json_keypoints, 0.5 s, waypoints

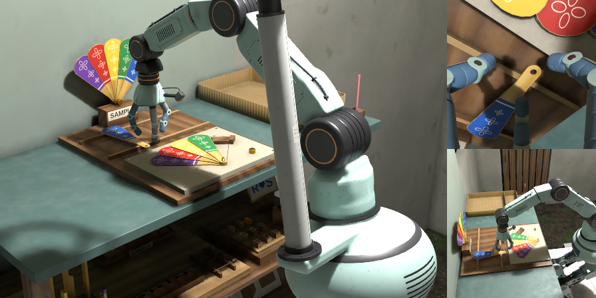R 573 48 74, 0 -1 -100, -5 100 -1, 62, tips 0 -39 147, 34 19 147, -33 20 147. Base. Camera -823 1080 773, 67 -63 -40, -69 -73 -1
{"arm": {"points": [572.7, 48.6, 194.0, 575.3, 7.2, 74.3, 571.0, 88.6, 73.8], "thumb": [0.0, -38.9, 147.1], "index": [33.5, 19.4, 146.6], "middle": [-33.4, 19.8, 146.8]}, "base": [0.0, 0.0, 0.000]}

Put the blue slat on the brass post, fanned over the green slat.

{"arm": {"points": [644.9, 76.5, 180.2, 652.1, 36.2, 60.2, 639.8, 117.1, 60.2], "thumb": [0.0, -39.8, 147.0], "index": [33.7, 19.3, 146.5], "middle": [-33.2, 20.2, 146.7]}, "base": [-0.2, -0.1, 0.000]}
